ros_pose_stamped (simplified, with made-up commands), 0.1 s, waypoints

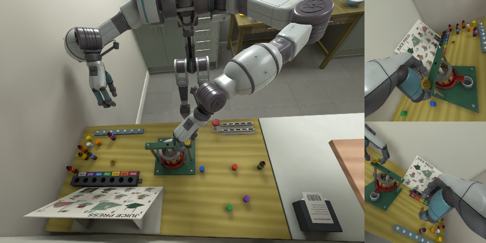R 538 -351 368, 3 0 -100, 100 0 3, 41, tips 21 27 153, 34 89 154, 9 88 155. L 713 -14 241, 0 -1 -100, -63 78 -1, 43, tips 22 -26 153, 34 -91 154, 9 -89 155. Base. Camera 1045 54 899, -55 -12 -82, -2 99 -13
right_pose: {position: {x: 0.5385, y: -0.3508, z: 0.3683}, orientation: {x: 0.707, y: 0.707, z: 0.013, w: 0.011}}
right_gripper: {position: 0.0407}
right_thumb: {thumb_x: 0.0211, thumb_y: 0.0275, thumb_z: 0.1533}
right_index: {index_x: 0.0335, index_y: 0.0887, index_z: 0.1545}
right_middle: {middle_x: 0.0092, middle_y: 0.0884, middle_z: 0.1547}
left_pose: {position: {x: 0.7133, y: -0.0136, z: 0.2407}, orientation: {x: 0.335, y: -0.942, z: 0.003, w: 0.001}}
left_gripper: {position: 0.0433}
left_thumb: {thumb_x: 0.0217, thumb_y: -0.0260, thumb_z: 0.1529}
left_index: {index_x: 0.0339, index_y: -0.0907, index_z: 0.1539}
left_middle: {middle_x: 0.0088, middle_y: -0.0885, middle_z: 0.1546}
base: {forward: 0.0000, left: 0.0000, turn_left: 0.000}

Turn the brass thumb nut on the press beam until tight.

right_pose: {position: {x: 0.5384, y: -0.3513, z: 0.3679}, orientation: {x: 0.707, y: 0.707, z: 0.008, w: 0.007}}
right_gripper: {position: 0.0406}
right_thumb: {thumb_x: 0.0209, thumb_y: 0.0277, thumb_z: 0.1533}
right_index: {index_x: 0.0334, index_y: 0.0885, index_z: 0.1548}
right_middle: {middle_x: 0.0091, middle_y: 0.0886, middle_z: 0.1548}
left_pose: {position: {x: 0.7122, y: -0.0138, z: 0.2414}, orientation: {x: 0.507, y: -0.862, z: 0.002, w: 0.003}}
left_gripper: {position: 0.0414}
left_thumb: {thumb_x: 0.0216, thumb_y: -0.0262, thumb_z: 0.1529}
left_index: {index_x: 0.0338, index_y: -0.0890, index_z: 0.1543}
left_middle: {middle_x: 0.0089, middle_y: -0.0888, middle_z: 0.1545}
base: {forward: 0.0001, left: 0.0006, turn_left: 0.001}
